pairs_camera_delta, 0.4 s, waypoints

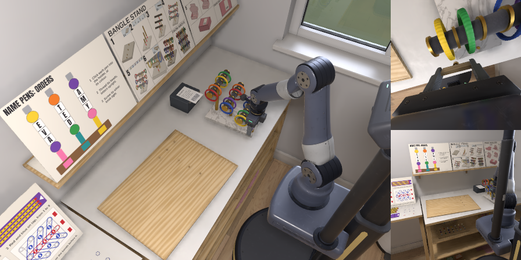R 265 -12 1561, -1 59 81, 53 -68 51, 67. Base. Camera 2078, 0 -64 -77

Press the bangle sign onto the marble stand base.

position x=+18 y=-42 z=+47 rotation rx=-0.2 ry=-4.6 rz=+0.3 grip=-10 | base forward=+0 left=+0 turn_left=+0.0
